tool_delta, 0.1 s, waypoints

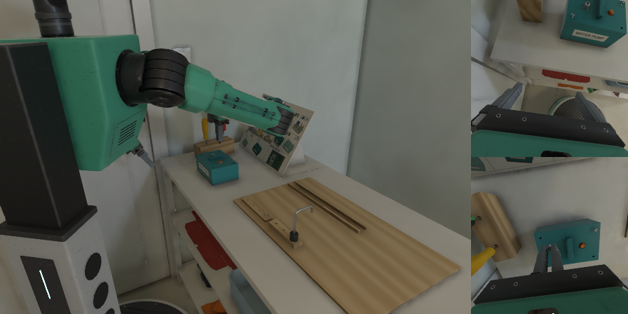R -84 463 1282, 0 100 -2, 46 -1 -89, 8. L -379 514 1192, 46 85 24, 46 0 -89, 110. Base. Camera 610, -1 40 92, 100 3 0

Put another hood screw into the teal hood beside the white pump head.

R503476523500500500492 L500501500499499499500 B500500500
